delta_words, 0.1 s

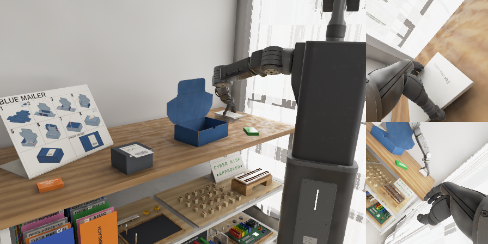R 808 344 1450, -23 95 20, -72 -30 62, 34, tips 12 16 104, 17 63 106, 3 63 105, -10 63 102, -23 65 92. L 299 465 1827, -9 99 11, -71 2 -70, 81, tips 13 18 99, 18 -97 100, 4 -95 102, -10 -95 100, -24 -88 86. Base. Camera 487, 1 27 96, 100 -2 0

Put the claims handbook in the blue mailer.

R near 1 tipaway 0 close 1t500500500i500499500m500500500r500499500l500500500 L left 2 up 48 away 7t497488504i500511504m500506501r500507502
